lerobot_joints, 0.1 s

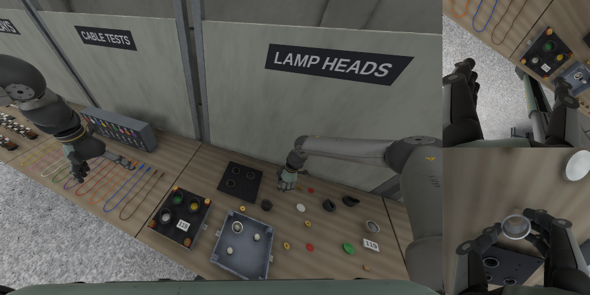R joints 83 43 -120 79 -55 2 -55, 547 -340 69, -1 0 -100, -100 -5 1, 44, tips 0 -32 145, 23 20 147, 0 30 147, -23 19 146. L joints 149 63 -142 121 -81 22 -122, 425 380 390, -1 0 -100, 17 -98 0, 126, tips 0 76 145, 23 -74 147, 0 -74 147, -23 -74 147. Torso joints 925. Base. Camera 136 0 802, 69 -1 -73, -1 -100 0
{"right_j1.pos": 83.4, "right_j2.pos": 42.6, "right_j3.pos": -120.4, "right_j4.pos": 78.7, "right_j5.pos": -55.1, "right_j6.pos": 1.9, "right_j7.pos": -55.0, "right_grip.pos": 35, "right_thumb_x.pos": 0.0, "right_thumb_y.pos": -31.9, "right_thumb_z.pos": 144.6, "right_index_x.pos": 23.0, "right_index_y.pos": 20.1, "right_index_z.pos": 146.7, "right_middle_x.pos": 0.0, "right_middle_y.pos": 30.0, "right_middle_z.pos": 146.6, "right_ring_x.pos": -23.0, "right_ring_y.pos": 18.7, "right_ring_z.pos": 146.5, "left_j1.pos": 149.0, "left_j2.pos": 63.1, "left_j3.pos": -142.1, "left_j4.pos": 120.8, "left_j5.pos": -81.1, "left_j6.pos": 21.7, "left_j7.pos": -122.1, "left_grip.pos": 100, "left_thumb_x.pos": 0.0, "left_thumb_y.pos": 75.7, "left_thumb_z.pos": 144.9, "left_index_x.pos": 23.0, "left_index_y.pos": -74.0, "left_index_z.pos": 146.6, "left_middle_x.pos": 0.0, "left_middle_y.pos": -74.0, "left_middle_z.pos": 146.6, "left_ring_x.pos": -23.0, "left_ring_y.pos": -74.0, "left_ring_z.pos": 146.6, "t1.pos": 924.7, "forward.pos": 0.0, "left.pos": 0.0, "turn_left.pos": 0.0}

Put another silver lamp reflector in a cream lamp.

{"right_j1.pos": 87.6, "right_j2.pos": 45.3, "right_j3.pos": -119.6, "right_j4.pos": 86.6, "right_j5.pos": -58.9, "right_j6.pos": 0.3, "right_j7.pos": -54.7, "right_grip.pos": 23, "right_thumb_x.pos": 0.0, "right_thumb_y.pos": -15.9, "right_thumb_z.pos": 140.9, "right_index_x.pos": 23.0, "right_index_y.pos": 10.5, "right_index_z.pos": 143.8, "right_middle_x.pos": 0.0, "right_middle_y.pos": 21.2, "right_middle_z.pos": 145.1, "right_ring_x.pos": -23.0, "right_ring_y.pos": 10.2, "right_ring_z.pos": 143.5, "left_j1.pos": 149.1, "left_j2.pos": 63.2, "left_j3.pos": -142.1, "left_j4.pos": 120.8, "left_j5.pos": -81.1, "left_j6.pos": 21.7, "left_j7.pos": -122.1, "left_grip.pos": 100, "left_thumb_x.pos": 0.0, "left_thumb_y.pos": 75.7, "left_thumb_z.pos": 144.9, "left_index_x.pos": 23.0, "left_index_y.pos": -74.0, "left_index_z.pos": 146.6, "left_middle_x.pos": 0.0, "left_middle_y.pos": -74.0, "left_middle_z.pos": 146.6, "left_ring_x.pos": -23.0, "left_ring_y.pos": -74.0, "left_ring_z.pos": 146.6, "t1.pos": 924.8, "forward.pos": 0.0, "left.pos": 0.0, "turn_left.pos": 0.0}
